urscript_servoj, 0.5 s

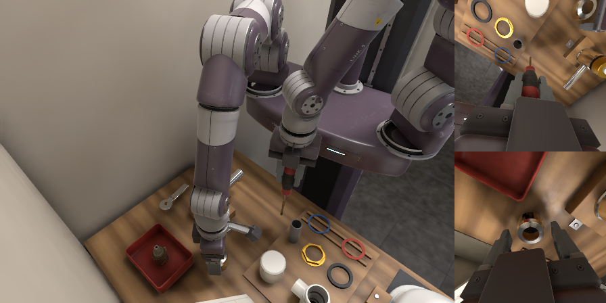R joints -18 42 31 84 0 23 74, 450 -61 46, 0 0 -100, -83 -56 0, 74. L joints -41 -3 34 119 -1 29 59, 265 12 206, 1 0 -100, 30 -96 0, 29. Torso joints 749. Base. Camera 681 169 725, -55 -44 -71, -60 80 -3
servoj([-0.3162, 0.7344, 0.5346, 1.4608, -0.0003, 0.4068, 1.2979]) # right
rq_move(54) # right
servoj([-0.7185, -0.0479, 0.5995, 2.0729, -0.0095, 0.5118, 1.0275]) # left
rq_move(177) # left
set_torso([0.749])
set_base([0.000, 0.000, 0.0000])

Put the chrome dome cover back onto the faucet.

servoj([-0.3155, 0.8157, 0.5509, 1.4110, 0.0073, 0.3545, 1.2904]) # right
servoj([-0.7188, -0.0484, 0.5992, 2.0732, -0.0088, 0.5127, 1.0271]) # left
rq_move(255) # left
